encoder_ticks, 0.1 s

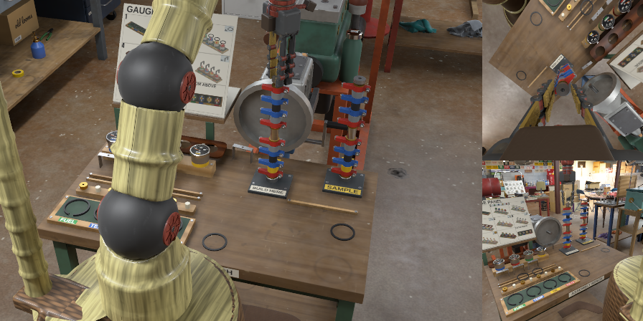R joints 0 22 20 70 0 67 -144, 701 2 1125, 0 0 -100, 58 82 0, 38. Torso joints 251. Camera -550 -412 1806, 75 31 -59, 39 -92 2
2046,2302,2275,2847,2046,2813,404,38,251

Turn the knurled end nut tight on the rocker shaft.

2047,2302,2275,2847,2045,2813,148,38,251
